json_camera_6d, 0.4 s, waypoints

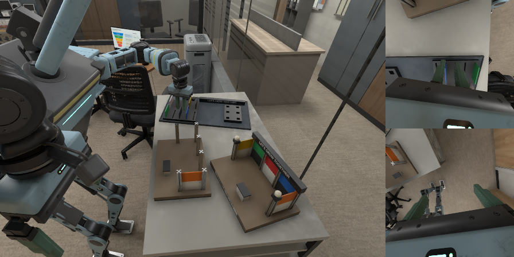R -188 130 319, 0 77 64, -9 64 -77, 110. L -60 -111 1033, -1 77 63, -93 -24 28, 23. Base. Camera 699, 1 -77 -63
{"right": {"position": [-0.188, 0.130, 0.319], "rotation": [0.996, 0.057, -0.066, -0.087, 0.638, -0.765], "gripper": 0.110}, "left": {"position": [-0.060, -0.111, 1.033], "rotation": [-0.374, 0.585, -0.719, -0.927, -0.243, 0.284], "gripper": 0.023}, "base": [0.000, 0.000, 0.000]}

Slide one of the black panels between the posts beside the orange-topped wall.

{"right": {"position": [-0.188, 0.130, 0.320], "rotation": [0.996, 0.057, -0.065, -0.087, 0.637, -0.766], "gripper": 0.110}, "left": {"position": [-0.072, -0.135, 1.127], "rotation": [-0.149, 0.622, -0.768, -0.989, -0.101, 0.110], "gripper": 0.023}, "base": [0.000, 0.000, 0.000]}
